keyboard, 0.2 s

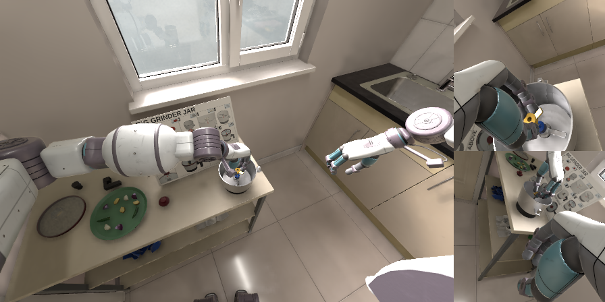R 429 535 344, 0 100 1, -98 0 20, 33, tips 22 31 153, 34 84 154, 9 85 154. L 45 587 378, 1 100 -1, -73 0 -69, 14, tips 21 -39 152, 34 -74 154, 9 -74 154. Base. Camera 1521, 0 78 63, 100 0 0

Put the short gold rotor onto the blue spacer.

L> a1 f4 x14
